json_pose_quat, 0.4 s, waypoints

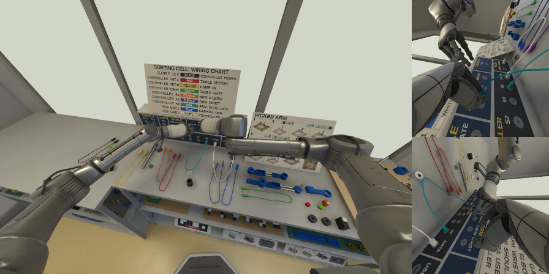R 679 -41 1028, 72 -11 -69, 18 98 3, 16, tips 15 28 134, 16 74 135, 7 47 80, -11 44 71. L 733 63 964, 67 -45 -59, 22 88 -42, 0, tips 17 -40 134, 17 -60 135, 7 -49 68, -11 -47 60. Base. Camera 139 -3 1499, 72 -3 -70, -3 -100 0
{"right": {"position": [0.679, -0.041, 1.028], "rotation": [0.395, 0.087, 0.914, -0.024], "gripper": 0.016, "thumb": [0.015, 0.028, 0.134], "index": [0.016, 0.074, 0.135], "middle": [0.007, 0.047, 0.080], "ring": [-0.011, 0.044, 0.071]}, "left": {"position": [0.733, 0.063, 0.964], "rotation": [0.383, 0.017, 0.890, -0.245], "gripper": 0.000, "thumb": [0.017, -0.040, 0.134], "index": [0.017, -0.060, 0.135], "middle": [0.007, -0.049, 0.068], "ring": [-0.011, -0.047, 0.060]}, "base": [0.000, 0.000, 0.000]}

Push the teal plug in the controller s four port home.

{"right": {"position": [0.679, -0.040, 1.028]}, "left": {"position": [0.749, 0.061, 0.962], "rotation": [0.385, 0.021, 0.889, -0.248], "thumb": [0.021, -0.072, 0.119], "index": [0.024, -0.029, 0.119], "middle": [0.007, -0.048, 0.068], "ring": [-0.011, -0.046, 0.060]}}
